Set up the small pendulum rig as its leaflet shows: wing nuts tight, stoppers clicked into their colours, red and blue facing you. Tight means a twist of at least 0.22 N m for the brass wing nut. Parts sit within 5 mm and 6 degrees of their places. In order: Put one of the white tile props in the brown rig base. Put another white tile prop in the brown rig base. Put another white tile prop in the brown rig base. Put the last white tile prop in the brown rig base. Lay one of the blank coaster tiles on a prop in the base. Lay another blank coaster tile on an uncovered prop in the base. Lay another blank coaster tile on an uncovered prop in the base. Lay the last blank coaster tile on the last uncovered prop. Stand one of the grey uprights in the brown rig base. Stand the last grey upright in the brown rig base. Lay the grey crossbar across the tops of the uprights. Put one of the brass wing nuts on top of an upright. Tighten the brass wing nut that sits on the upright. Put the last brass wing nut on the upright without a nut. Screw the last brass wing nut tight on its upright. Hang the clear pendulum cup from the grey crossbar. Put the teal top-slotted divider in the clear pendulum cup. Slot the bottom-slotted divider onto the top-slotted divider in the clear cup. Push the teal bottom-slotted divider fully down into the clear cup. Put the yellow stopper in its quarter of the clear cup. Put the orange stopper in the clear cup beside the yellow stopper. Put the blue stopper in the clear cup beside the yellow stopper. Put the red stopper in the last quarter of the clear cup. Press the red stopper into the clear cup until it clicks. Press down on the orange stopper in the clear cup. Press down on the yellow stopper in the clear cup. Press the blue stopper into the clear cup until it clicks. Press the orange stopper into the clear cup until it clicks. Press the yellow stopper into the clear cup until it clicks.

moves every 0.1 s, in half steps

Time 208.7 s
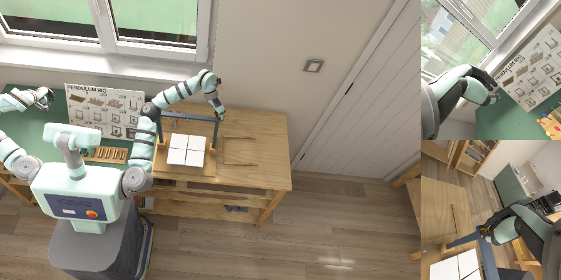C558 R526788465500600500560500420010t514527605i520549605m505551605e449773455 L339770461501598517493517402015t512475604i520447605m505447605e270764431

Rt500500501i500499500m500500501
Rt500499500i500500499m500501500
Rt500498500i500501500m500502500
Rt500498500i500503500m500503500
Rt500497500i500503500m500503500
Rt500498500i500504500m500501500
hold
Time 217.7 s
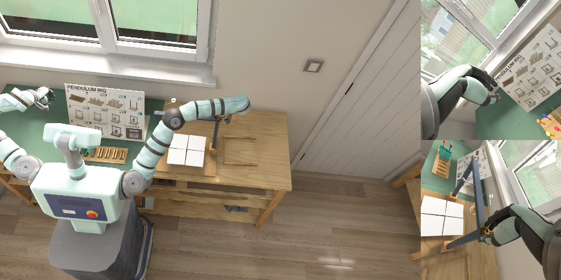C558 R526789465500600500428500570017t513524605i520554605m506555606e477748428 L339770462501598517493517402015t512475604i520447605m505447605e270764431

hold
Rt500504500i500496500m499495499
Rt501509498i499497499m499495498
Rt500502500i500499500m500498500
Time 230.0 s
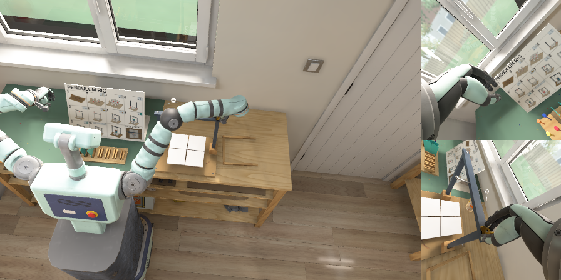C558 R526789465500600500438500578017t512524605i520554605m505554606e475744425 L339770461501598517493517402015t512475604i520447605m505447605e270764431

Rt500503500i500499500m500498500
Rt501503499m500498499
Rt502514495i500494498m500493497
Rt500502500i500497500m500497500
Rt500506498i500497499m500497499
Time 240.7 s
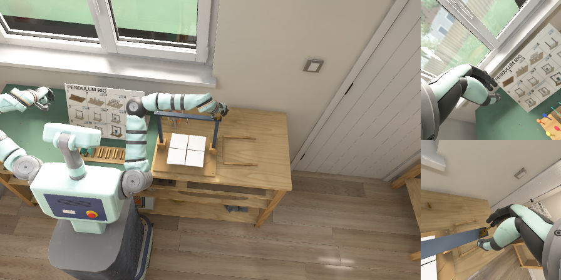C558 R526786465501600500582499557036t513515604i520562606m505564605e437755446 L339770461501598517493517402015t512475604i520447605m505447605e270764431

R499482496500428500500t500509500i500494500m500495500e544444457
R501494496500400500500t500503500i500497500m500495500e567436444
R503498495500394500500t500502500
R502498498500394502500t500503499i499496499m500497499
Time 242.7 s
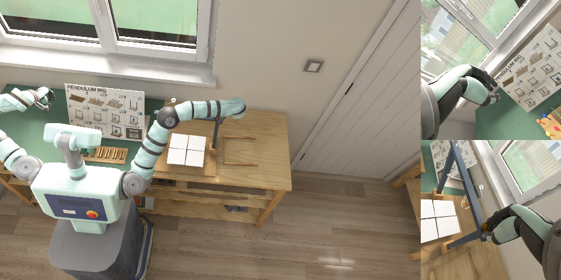C558 R527789465500600500456499590007t512530604i520550605m506551605e470742427 L340770461501598517493517402015t512475604i520447605m505447605e270764431

R497496496500588500500t502509497i499497499m499495498
R498496498500588500500t504509497m499493497
R500496498500586500500t504510497i499497499m500492497e422518544
R500496498500586500500t504512496m500491496
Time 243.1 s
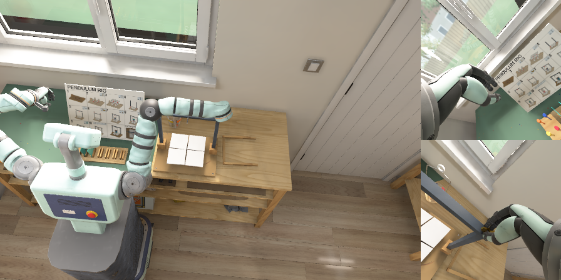C558 R526789465500600501522499598007t511531604i519549604m505552605e452743435 L339770461501598517493517402015t512475604i520447605m505447605e270764431

R500496498498586500500
R500498498498588500500m499492497
R500498500498588500500t504509497i500501500m499493497
R500498500500564498500t507509497i500502501
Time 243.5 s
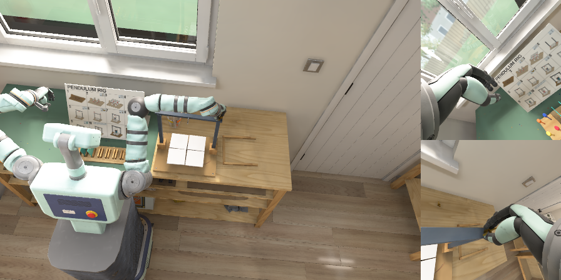C558 R526789465499600501578500563007t507530603i519547604m507554606e438754445 L339770461501598517493517402015t512475604i520447605m505447605e270764431

R502498498500528498500t507510497i500499500m498492497
Rt507510498i500499500
hold
Rt508508498
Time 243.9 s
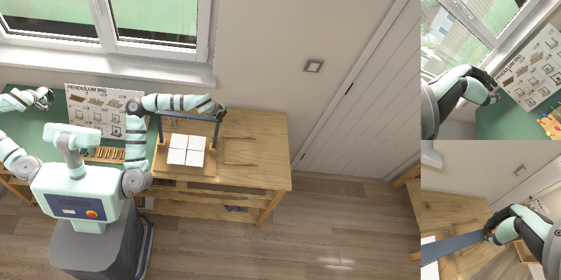C558 R526789465500600501585499553007t505530603i519547604m507554606e436757447 L339770461501598517493517402015t512475604i520447605m505447605e270764431

Rt508507499i500501501m499493498
R502498498500496500500t508506499e501494496
R501498496500460500500t508503500i500503501m499495499
R501498496498418500500t507497500i501506500m499499499
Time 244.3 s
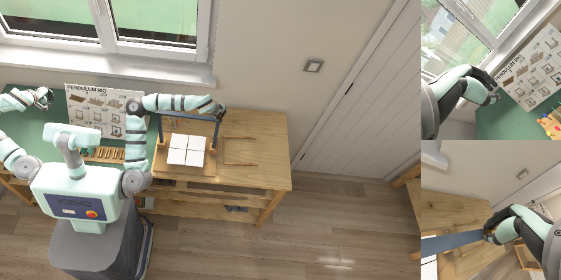C558 R526789465500600501577499564009t507529604i519548605m507553606e438753445 L339770462501598517493517402015t512475604i520447605m505447605e270764431

R503498495498396500500t506493500i501508500m499503499
R504498497500396500500t503493500m499504499
R502498498502432500500
R500498500502474502500
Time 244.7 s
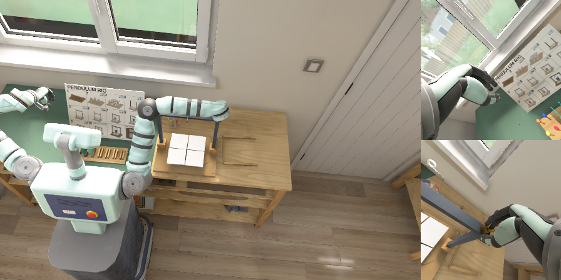C558 R527789464501600500521500598021t512523604i520556605m506557605e452744436 L339770461501598517493517402015t512475604i520447605m505447605e270764431

R496496501
hold
hold
hold
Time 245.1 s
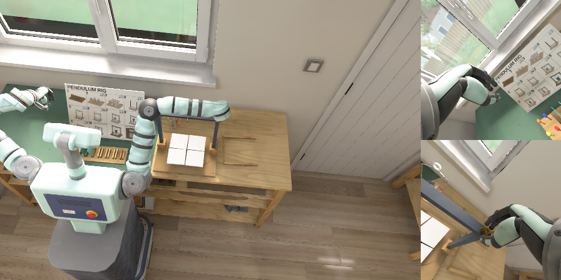C558 R526789465500600500519500598022t512522604i520556605m505557605e453743435 L339770461501598517493517402015t512475604i520447605m505447605e270764431

hold
hold
hold
R500498500
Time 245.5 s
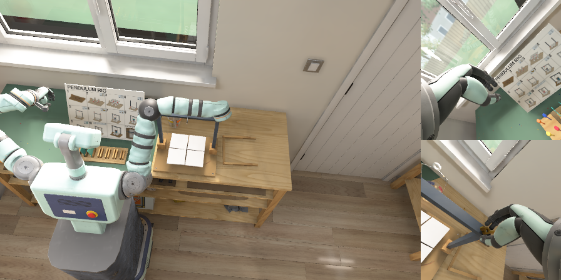C558 R526789465500600500519500598022t512522604i520556605m505557605e453743435 L339770461501598517493517402015t512475604i520447605m505447605e270764431

hold
hold
hold
R499470496
R499446496
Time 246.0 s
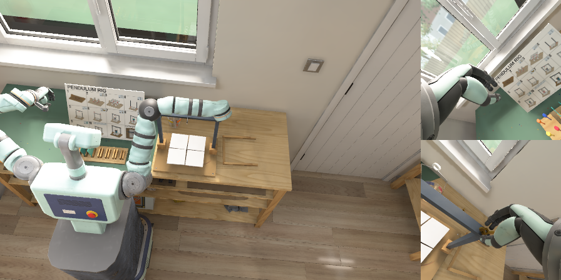C558 R526787465500600500519500598022t512522604i520556605m505557605e453743434 L339770461501598517493517402015t512475604i520447605m505447605e270764431

R499460496
hold
R500496500
hold
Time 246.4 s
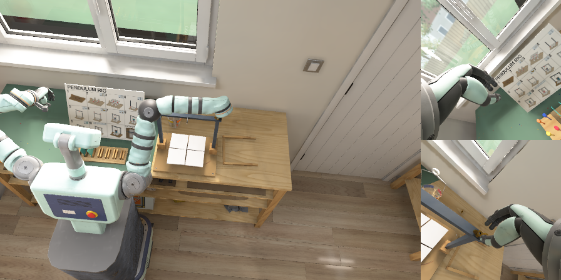C558 R526782465500600500519500598022t512522604i520556605m505557605e454741433 L339770461501598517493517402015t512475604i520447605m505447605e270764431

R500496498
R499490496 L499490496e497492494
R499480494e500490500 L499480494e495476481
R499470492502500500500e500484502 L499470492502500500500e494464475
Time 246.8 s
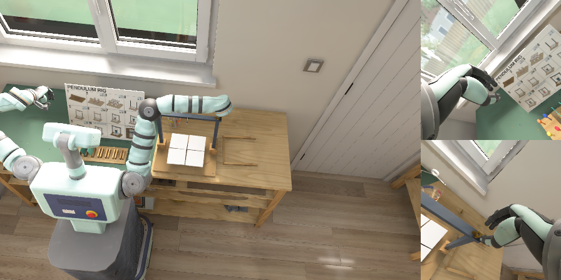C558 R527780465500600500519500598022t512522604i520556605m505557605e454740432 L339768461501598517493517402015t512475604i520447605m505447605e270762428

R499464492e500478502 L499464492e495458477
R499456496e500470500 L499456494e497452478
R500450498e502466498 L499450496e499448480
R500444498e503464493 L500444498e501446482
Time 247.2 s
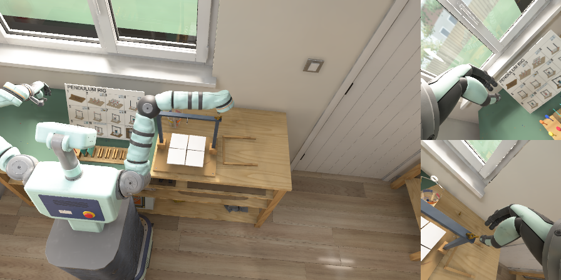C558 R526770464500600501519499598022t512522604i520556605m505557605e454733431 L339758460501598518493518402015t512475604i520447605m505447605e269751423

R500450498e501466494 L500448498e502450484
R500458498e501468496 L500456498e500456486
R500458500e501468496 L500460498e500458488
R498458498e501468496 L500458498e501458490
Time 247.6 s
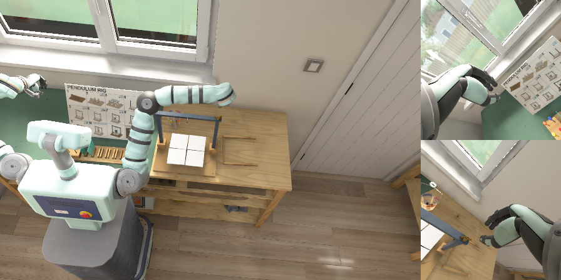C558 R527760464500600501519499598022t512522604i520556605m505557605e454725430 L339748460501598518493518402015t512475604i520447605m505447605e269740419

R498458498e500468498 L500460498e501458490
R500456498e502468498 L500458498e501456490
R500456498e501466496 L500454498e501454490
R500456498e501466496 L500454498e501456490
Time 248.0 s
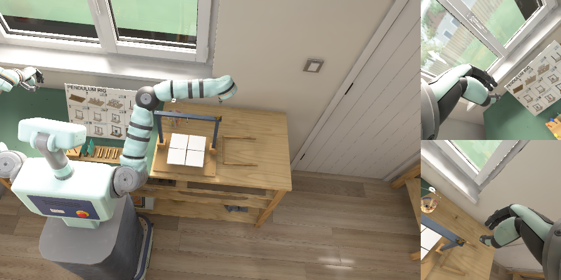C558 R526751464500600501519499598022t512522604i520556605m505557605e454717428 L339739460501598518493518402015t512475604i520447605m505447605e269730416

R500458498e501468496 L500458498e501458492
R500462498e502470498 L500462498e501460494
R500460500e502468498 L500460500e501460494
R500458500e502466498 L500458500e501458494
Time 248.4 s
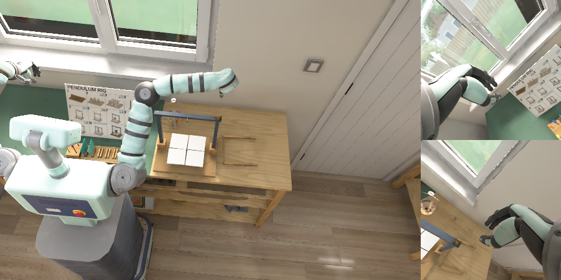C558 R526743464500600501519499598022t512522604i520556605m505557605e455710427 L339730461501598518493518402015t512475604i520447605m505447605e270721415

R500458498e502466498 L500458498e501456492
R500458498e502468498 L500458498e501458492
R500460498e502470500 L500460498e501460496
R500460498e502468500 L500460498e501460496
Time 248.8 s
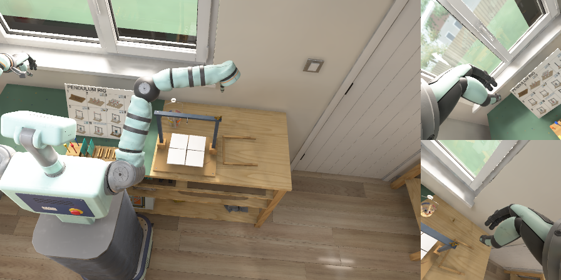C558 R526734464500600501519499598022t512522604i520556605m505557605e455702427 L339722461501598518493518402015t512475604i520447605m505447605e270711413

R500460500e502468500 L500460498e501458496
R500460500e500470502 L500460498e501460496
R498460498e500470502 L500460498e499460496
R498462498e501472504 L498464498e499460496
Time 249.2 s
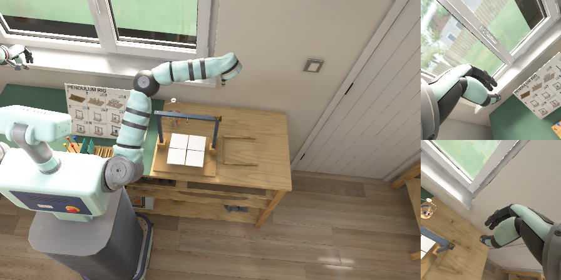C558 R526725465500600501519499598022t512522604i520556605m505557605e456695427 L339713461501598518493518402015t512475604i520447605m505447605e270702412

R500468498e501474506 L498468498e497460496
R500478498e501480508 L500476498500500500500e498468498
R500488498e501492506 L500488498e500482500
Re501504504 Le502496500
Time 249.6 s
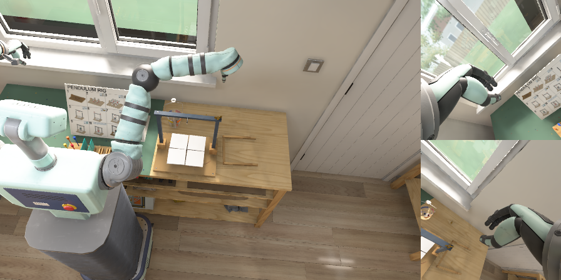C558 R526721465500600501519499598022t512522604i520556605m505557605e455690428 L339709461501598518493518402015t512475604i520447605m505447605e269695411

hold
L500494498
hold
hold
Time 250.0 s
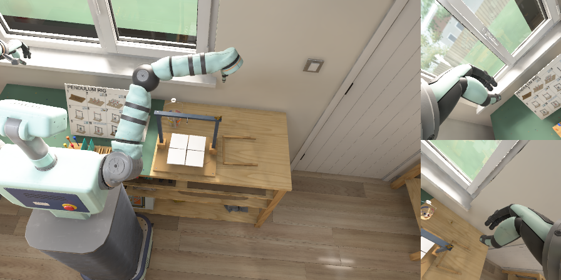C558 R527721465500600501519499598022t512522604i520556605m505557605e456691428 L339709462501598518493518402015t512475604i520447605m505447605e269695411

B496500500
B485500500
R499494492500500500500 L499494492500500500500 B470500500
B460500500
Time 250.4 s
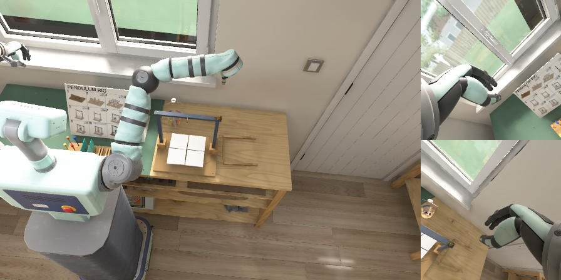C558 R526722461500600500519500598022t512522604i520556605m505557605e455691421 L339709458501599516493517402015t512475604i520447605m505447605e269695403

B459500500
B467500500
B483500500
B500495492
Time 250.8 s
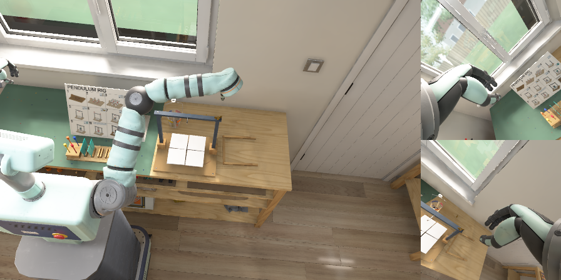C558 R525719439500600502519498598022t512522604i520556605m505557605e454691408 L337707435501598519493519402015t512475604i520447605m505447605e268695391

B511486476
B517479464
B518478463
B513483473
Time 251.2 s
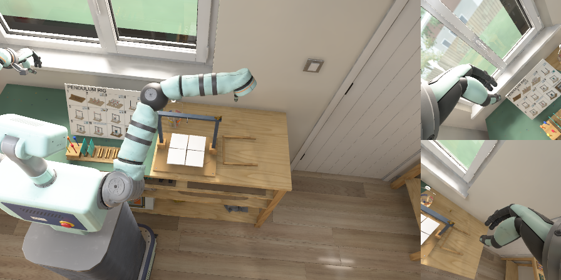C558 R542722440500600499528501596022t512522604i520556605m505557605e469692406 L355710454503599516484516403015t512475604i520447605m505447605e282695407

hold
B501498498
B500500499
B501499497
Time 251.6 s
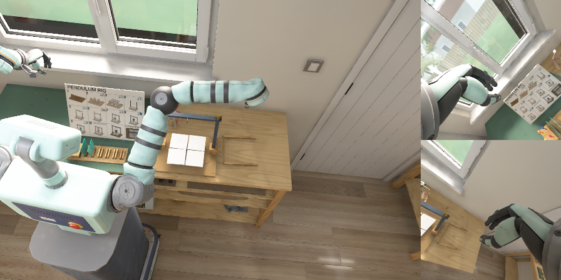C558 R546720431500600502530498595022t512522604i520556605m505557605e470690406 L360707449503598518482518403015t512475604i520447605m505447605e283695408

B502498496
B503497495
B504496493
B505495492
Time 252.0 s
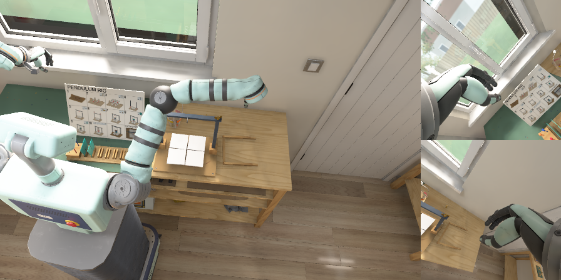C558 R549721434500600500531500595022t512522604i520556605m505557605e474691405 L363709455503599517480517403015t512475604i520447605m505447605e288695413

B504494491
B504494490
B505494490
B505494489
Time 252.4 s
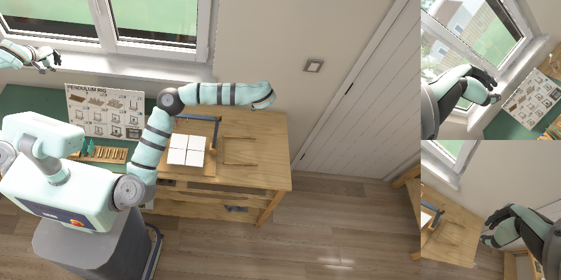C558 R554721428500600501534499594022t512522604i520556605m505557605e478691404 L369708455504598517477518404015t512475604i520447605m505447605e292695416

B505493488
B506492487
B507492487
B506492487
